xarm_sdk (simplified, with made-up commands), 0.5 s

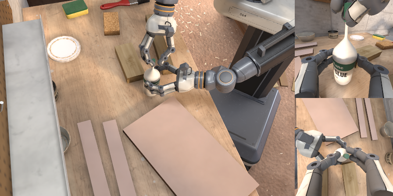R 554 -335 1051, 47 15 -87, 65 -73 23, 16, tips 0 -16 145, 12 13 145, -12 21 146. L 559 -342 959, 31 -93 -21, -95 -32 0, 44, tips 0 33 145, 12 -28 146, -12 -30 146. Camera 1106 -106 1780, -49 -22 -85, -47 88 5
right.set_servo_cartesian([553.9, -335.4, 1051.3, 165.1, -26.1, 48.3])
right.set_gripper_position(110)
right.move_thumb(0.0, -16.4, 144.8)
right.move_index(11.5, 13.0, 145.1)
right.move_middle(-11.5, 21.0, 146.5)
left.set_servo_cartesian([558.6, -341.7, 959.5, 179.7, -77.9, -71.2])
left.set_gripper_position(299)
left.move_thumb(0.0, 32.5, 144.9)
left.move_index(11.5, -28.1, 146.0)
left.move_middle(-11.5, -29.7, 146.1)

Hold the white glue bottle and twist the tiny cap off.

right.set_servo_cartesian([554.4, -336.6, 1052.7, 170.5, -25.2, 42.5])
right.set_gripper_position(130)
right.move_thumb(0.0, -18.7, 145.4)
right.move_index(11.5, 17.5, 146.3)
right.move_middle(-11.5, 18.4, 146.6)
left.set_servo_cartesian([558.5, -342.1, 957.3, 179.6, -77.8, -71.1])
left.set_gripper_position(199)
left.move_thumb(0.0, 0.5, 133.4)
left.move_index(11.5, -0.1, 135.9)
left.move_middle(-11.5, -2.3, 137.3)
